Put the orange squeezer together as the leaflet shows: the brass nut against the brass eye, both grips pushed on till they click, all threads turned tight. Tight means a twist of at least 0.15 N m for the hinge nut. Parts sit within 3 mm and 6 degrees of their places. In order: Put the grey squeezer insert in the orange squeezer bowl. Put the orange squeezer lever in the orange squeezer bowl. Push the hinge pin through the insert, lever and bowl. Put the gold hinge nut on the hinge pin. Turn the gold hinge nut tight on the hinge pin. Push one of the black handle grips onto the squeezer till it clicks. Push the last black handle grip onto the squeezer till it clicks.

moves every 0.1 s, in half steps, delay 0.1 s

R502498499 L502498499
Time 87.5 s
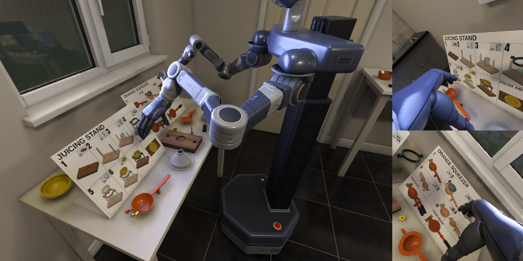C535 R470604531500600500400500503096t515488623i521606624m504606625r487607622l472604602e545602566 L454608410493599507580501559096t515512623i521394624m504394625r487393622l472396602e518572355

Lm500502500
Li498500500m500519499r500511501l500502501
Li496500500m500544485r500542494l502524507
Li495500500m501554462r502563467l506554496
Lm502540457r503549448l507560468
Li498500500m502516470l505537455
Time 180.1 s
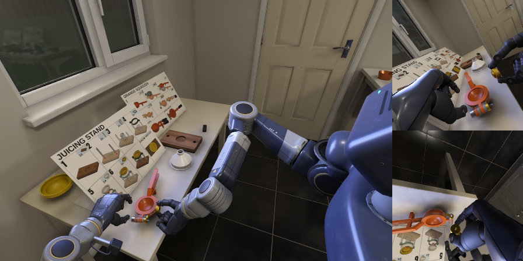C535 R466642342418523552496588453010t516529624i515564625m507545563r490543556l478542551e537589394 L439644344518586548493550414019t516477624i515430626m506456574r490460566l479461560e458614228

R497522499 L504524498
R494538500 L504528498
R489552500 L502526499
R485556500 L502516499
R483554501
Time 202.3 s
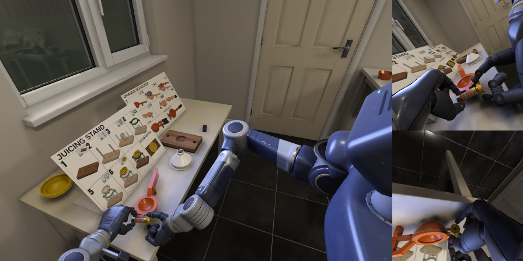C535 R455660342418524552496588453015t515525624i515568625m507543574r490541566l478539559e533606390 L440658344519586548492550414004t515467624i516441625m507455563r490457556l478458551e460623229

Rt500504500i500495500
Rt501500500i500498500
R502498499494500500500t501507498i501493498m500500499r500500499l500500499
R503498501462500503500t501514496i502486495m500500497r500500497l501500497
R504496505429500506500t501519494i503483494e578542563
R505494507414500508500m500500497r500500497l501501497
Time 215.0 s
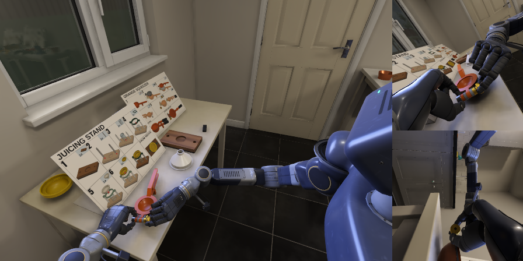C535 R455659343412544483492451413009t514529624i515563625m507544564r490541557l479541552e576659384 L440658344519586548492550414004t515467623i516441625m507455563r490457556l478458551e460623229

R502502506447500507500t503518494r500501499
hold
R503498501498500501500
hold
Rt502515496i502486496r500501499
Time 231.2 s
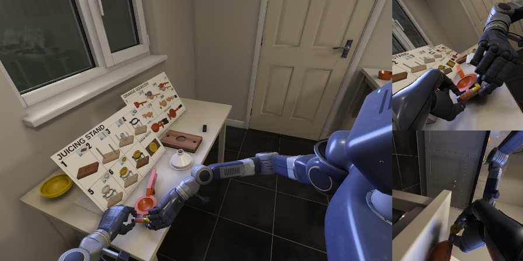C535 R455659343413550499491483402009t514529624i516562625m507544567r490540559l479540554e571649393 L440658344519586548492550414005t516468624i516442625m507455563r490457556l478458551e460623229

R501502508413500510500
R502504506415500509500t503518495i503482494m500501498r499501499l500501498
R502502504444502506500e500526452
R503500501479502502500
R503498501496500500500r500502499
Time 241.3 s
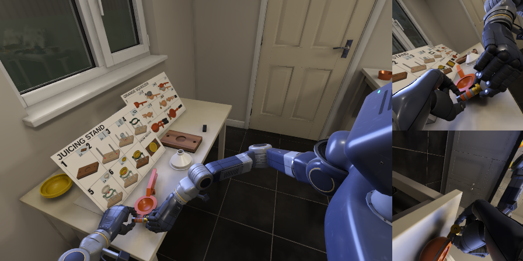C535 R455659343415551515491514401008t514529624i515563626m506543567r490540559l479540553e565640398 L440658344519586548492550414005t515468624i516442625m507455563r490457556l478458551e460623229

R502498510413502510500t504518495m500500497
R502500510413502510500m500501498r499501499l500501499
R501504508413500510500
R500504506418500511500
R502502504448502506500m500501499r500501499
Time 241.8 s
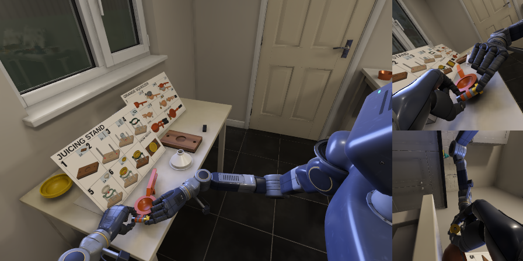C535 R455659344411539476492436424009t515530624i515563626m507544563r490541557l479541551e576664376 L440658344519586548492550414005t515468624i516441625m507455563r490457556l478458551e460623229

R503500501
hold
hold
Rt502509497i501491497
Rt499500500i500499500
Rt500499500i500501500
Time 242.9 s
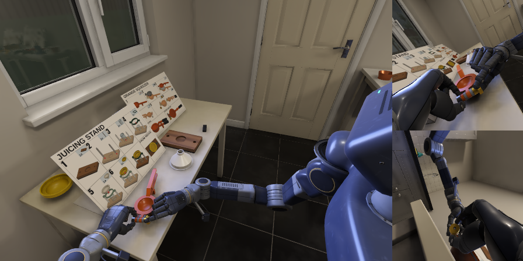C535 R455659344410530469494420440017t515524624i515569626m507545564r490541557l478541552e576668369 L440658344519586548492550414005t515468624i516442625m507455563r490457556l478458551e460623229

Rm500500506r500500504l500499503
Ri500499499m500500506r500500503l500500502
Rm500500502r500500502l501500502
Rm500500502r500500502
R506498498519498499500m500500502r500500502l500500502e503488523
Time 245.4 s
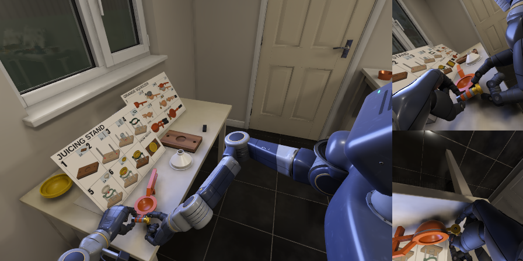C535 R455660343418524552495588453011t515528624i516566625m507544574r490540566l479539559e536618390 L440658344519586548492550414005t515468624i516442625m507455563r490457556l478458551e460623229

Rr500500501
Rt500503499i500499500r500500501
R503498501481500501500t501512497i501493498m500500498r500500497l500500498
R502496504445500503500t502518495i502486495m501500497
R502494506421500507500t502517495i502486495l501500497
R505492507412500508500t502517495i502485495m500500497r500500497l501501497
R504494505412498508500m500500497
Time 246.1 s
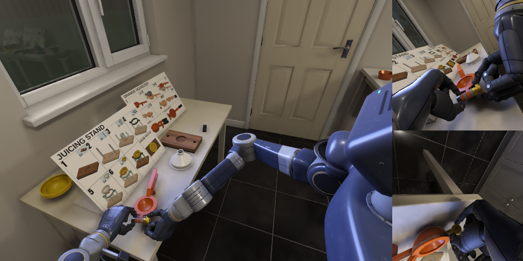C535 R454660343418536544494572431009t515530624i516564624m506544571r490540564l479539558e547625397 L440658344519586548492550414005t515468624i516442625m507455563r490457556l478458551e460623229

R502494506413500510500m500500497r500500497l500500498
R502494506415500509500m500500497r500500497l500500498
R501496508417500509500t502514496i501487496m500500497l500500498
R501496508415502509500t502510498i501492498m500500497r500501497l500501498
R501498508415502509500t502511497i501489497m500500497l500501498
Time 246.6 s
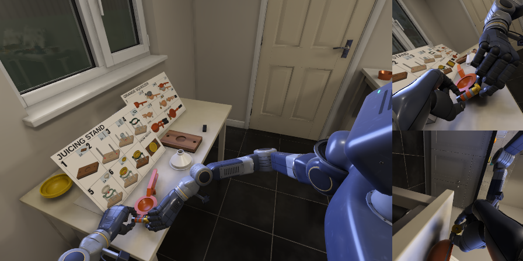C535 R455659343414551502491490401008t515531623i516564625m507544566r490540559l479540553e570645396 L440658344519586548492550414005t515468624i516441625m507455563r490457556l478458551e460623229

R503500507413500510500t502512497i502487496
R502502506413500510500t501514496i502484495m500501498r500501499l500501499
R502504506430500508500t501515495e500538433
R502502504465500504500r500501499
Rr500501499
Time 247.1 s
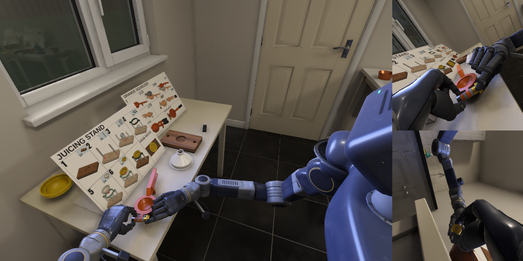C535 R455660344411533469493422437008t515531624i516564625m507545563r490541557l478541551e576666372 L440658344519586548492550414005t516468624i516441625m507455563r490457556l478458551e460623229

R502496499
hold
Rt501508498i501491498
Rt500501500i500499500
Rt500499500i500501500
Rt500498500i500502500
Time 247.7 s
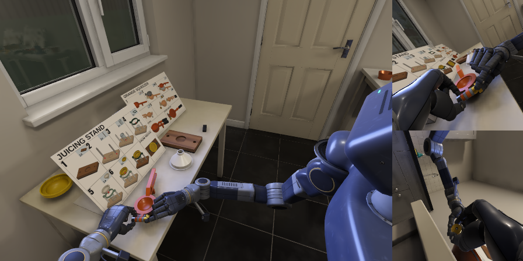C535 R455660344410531468493420440009t516531624i516565625m507545562r490542556l478541551e576667371 L440658344519586548492550414005t516468624i516441625m507455563r490457556l478458551e460623229

Rt500497500i500502500
hold
Ri500501500
Ri500499500
hold
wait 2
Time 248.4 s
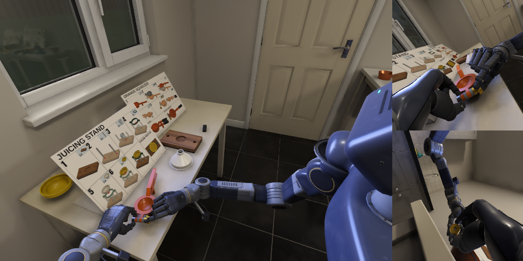C535 R455659344410531468494420440014t516527624i516567625m507545562r490542556l478541551e576667371 L440658344519586548492550414005t516468624i516441625m507455563r490457556l478458551e460623229

hold
R506498498517500499500
R513496495550500496500
R515494494578500494500i500501500m500500501r500500501e505456578
R510494494586500492500e489426604
R506496493587500490500t500499500m500499502r500499501l500499501e469400608
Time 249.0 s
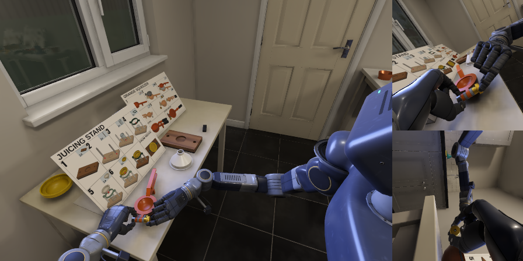C535 R456659343412544485492453412014t516527624i516567625m507545563r490542557l478541551e577662380 L440658344519586548492550414005t516468624i516441625m507455563r490457556l478458551e460623229

R502498490587498490500t500498500i500501500m500499505r500498503l500499504e448380598
R501500491586498492500i499502500m500500506r500498506l500499503e429384569
R497502493586500492500m500500506l501499506e418404532
R493502494588500492500t500499500m500499505
R491500495588500492500m500499504r500500502l501499504
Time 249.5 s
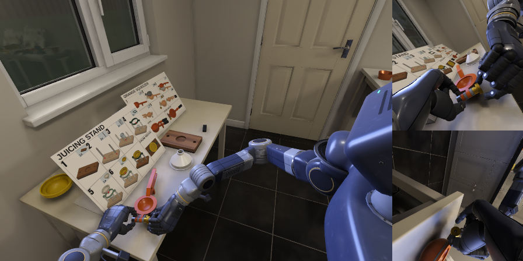C535 R456660343416548524492533406017t515525624i515570625m507544570r490540563l478540557e562634401 L440658344519586548492550414005t516468624i516441625m507455563r490457556l478458551e460623229

R494502496586502492500m500500502r500500502
R497504497586502492500m499500502r500500502
R499502498569500495500
R502498499536500498500m500500501r500500501
R503500501
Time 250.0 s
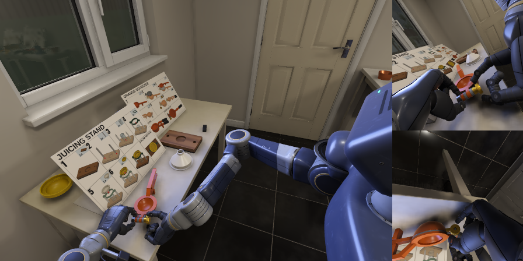C535 R454660342418524551496588452017t515524624i515570625m506543574r490540565l479539559e537617392 L440658344519586548492550414005t516468624i516441625m507455563r490457556l478458551e460623229

hold
hold
hold
Rt500502500i500497500
R502498499t500504500i500495500
Ri500495500
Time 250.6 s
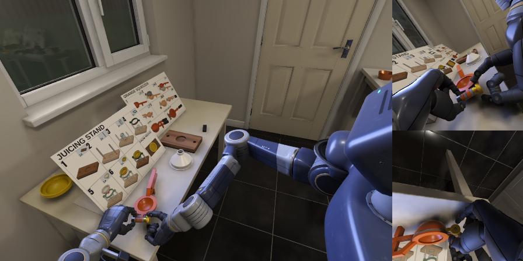C535 R454660343418524552496588453015t516525624i515568625m507543574r490540566l479539559e536616390 L440658344519586548492550414005t516468624i516441625m507455563r490457556l478458551e460623229

Rt499504500i500495500
R502500499t499503500i500495500
R502500499494500500500t500502499i501496499
R503498501462500503500t501509498i502490497m500500498r500501498l500501498
R504494505429500506500t502517495i503485495m500500497r500500497l500500497
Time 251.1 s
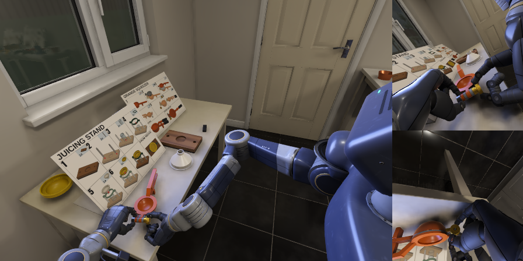C535 R454660342418527550496585448011t515527624i515563625m507543574r490540565l479539559e536616391 L440658344519586548492550414005t515468624i516441625m507455563r490457556l478458551e460623229

R503494507416500507500t502519494i502485494m500500497l501500497
R503494507414500508500t503520494i502484494m500500497r500500497l501500498e594560534
R502494506415500509500m500500497r500500497l501501498e589560521
R502496506415500509500t504519495m500500497l500500498
R501496508415502509500m500500497r499500497l500500498e577600466
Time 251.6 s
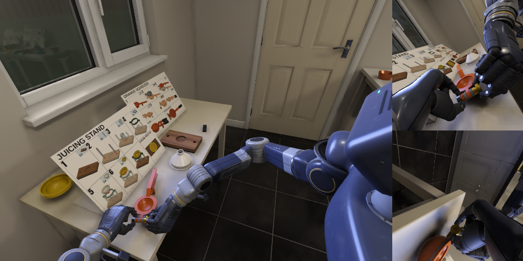C535 R455659343415550519492523403009t514529624i516562625m507543569r491540561l479540555e559632401 L440658344519586548492550414005t515468624i516442625m507455563r490457556l478458551e460623229

R501496508417502509500e567622431
R501500508415500509500m500500497r500501497l500501498
R501502508413500510500
R501504508413500510500t506518494m500500497l500501498
R500506506415500509500
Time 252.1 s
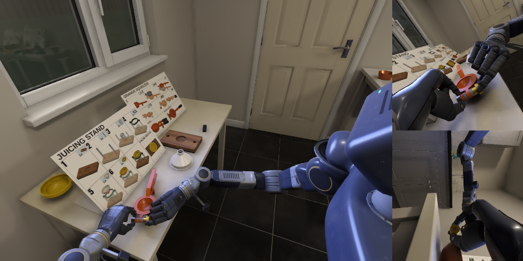C535 R455659344412543481492445417008t514530624i516563625m507543565r491541557l479540552e575660383 L440658344519586548492550414005t515468624i516441625m507455563r490457556l478458551e460623229

R502504504442500507500t504518494m500501498r499501499l500501499e499526451
R503502501477500503500
hold
Rm500501500r500502499
Rt503515495i502485495r500501500
Rt501506498i501494498
Rt500499500i500501500m500499500r500499500
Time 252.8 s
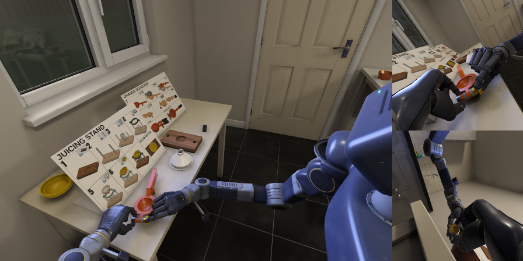C535 R455659344410530468494420440010t515529624i515564625m507545563r490542556l478542551e576667371 L440658344519586548492550414005t515468624i516441625m507455563r490457556l478458551e460623229

Rt500498500i500502500r500499500
Rt500497500i500503500
R502498499t500496500i500503500
Rt500495500i500505500m500499504r500499504l500498502
Rm500499507l501497503
Rm499500508r500499507l500498505
Rm499500506
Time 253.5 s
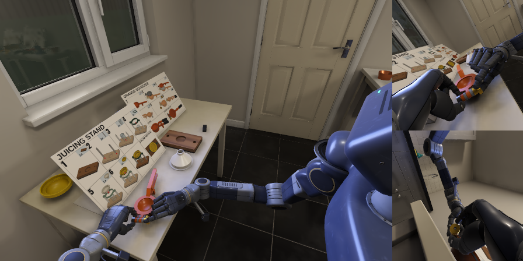C535 R454659344410530468494420440018t515523624i515571625m507543567r490540559l478540553e576667371 L440658344519586548492550414005t515468624i516441625m507455563r490457556l478458551e460623229

Rm500500504r500500504l500500502
R513498499504500500500r500500502l501500502
R524496496510500502500m500501502r500500502
R522494495522500506500l501500502
R514494496539498510500
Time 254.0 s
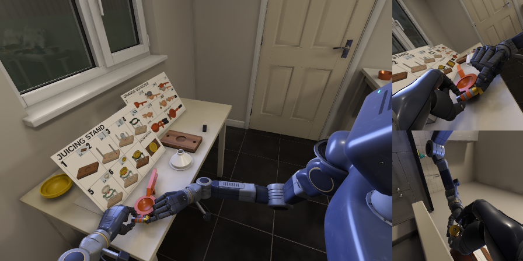C535 R457659344410531469495422438020t515523624i515572625m506543573r490540565l479539558e578668370 L440658344519586548492550414005t515468624i516441625m507455563r490457556l478458551e460623229

R506492498551498513500l500500501
R505490496556498515500l500500501e496480538
R505490496558498515500
R506490498558498515500
R504492498558496515500
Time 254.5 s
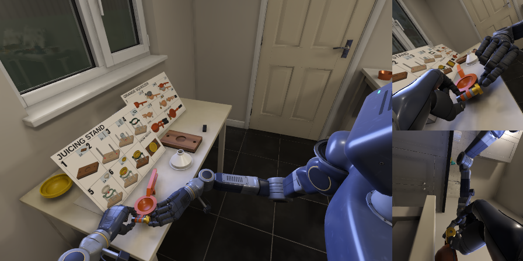C535 R458657343406531483503459409020t515522624i515572625m506544574r490540566l479539559e579664377 L440658344519586548492550414005t515468624i516441625m507455563r490457556l478458551e460623229

R503492497558496515500
R505492496558498515500e494466542
R506492498558498515500
R506492498559498517500
R505492496558498515500
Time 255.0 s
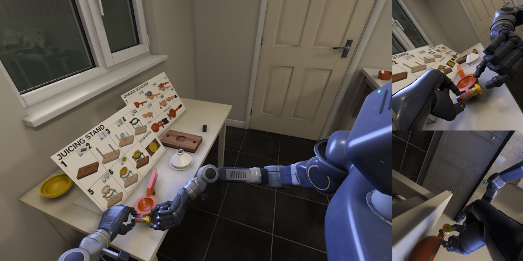C535 R459655343403523496508515401020t515522624i515572625m506544574r490540566l479539559e577656388 L440658344519586548492550414005t515468624i516441625m507455563r490457556l478458551e460623229

R504492498558498515500
R504494498558498515500
R504494498548498512500
R503494501534500508500
R503496501517500504500
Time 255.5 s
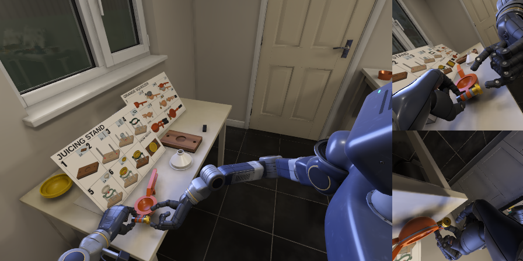C535 R459653343400509503504564423020t515522624i515572625m506544574r490540566l479539559e574649394 L440658344519586548492550414005t515468624i516441625m507455563r490457556l478458551e460623229

R502498499505500502500
hold
hold
Ri500501501
Rt500494502i500508502m500501506
Rt500482502i503518502m499508528
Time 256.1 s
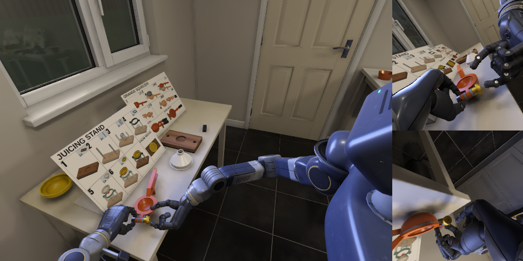C535 R459652343400507503502570429021t515522624i515573626m506544574r490540566l479539559e573648394 L440658344519586548492550414005t515468624i516441625m507455563r490457556l478458551e460623229

Rt500475500i506526499m498534546
Rt500474498i505521498m499556541
Rt500482497i505514497m501552520
Rt500490498i503507498m501527503
Rm501511499
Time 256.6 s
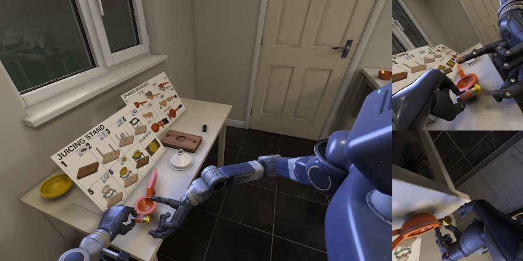C535 R459652343400507503502570429096t515490624i522603625m505600626r490540566l479539559e573648394 L440658344519586548492550414005t515468624i516441625m507455563r490457556l478458551e460623229

hold
hold
R502500499497500499500t500506501i500489501m501491500
R502500499496502500500t500512501i500484501m501487500
R502502499499504498500t500514501i500486500m500487500
R502504499503504497500t500513500i500488500m500487500
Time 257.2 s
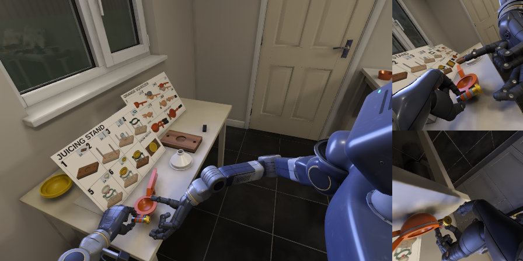C535 R459652343400507504502569427087t515494624i523595625m507597625r490540566l479539559e573649394 L440658344519586548492550414005t515468624i516441625m507455563r490457556l478458551e460623229

R502506499508502499500t500513500i500487500m500488500
R500508500513500499500t500513500i500487500m500488500
R502510499517498499500t500512500i500488500m500488500
R502510499517498499500t500510500i500495500m500489500
R500510500517498499500t500508500i500496500m500495500
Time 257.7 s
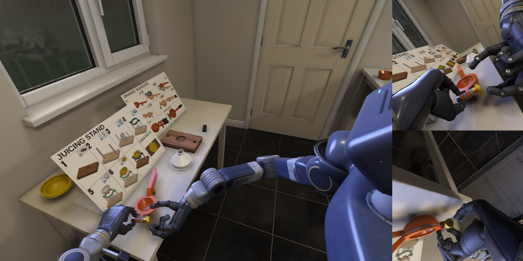C535 R459655343401508506503575434046t515515624i523575625m506578625r490540566l479539559e571648394 L440658344519586548492550414005t515468624i516441625m507455563r490457556l478458551e460623229

R500510500519498499500t500502500m500497500
R500510500519498499500t500503500
R502510499519500499500t500503500i500498500m500497500
R500510500517500499500t500502500i501500500m500499500
R500508500517498499500
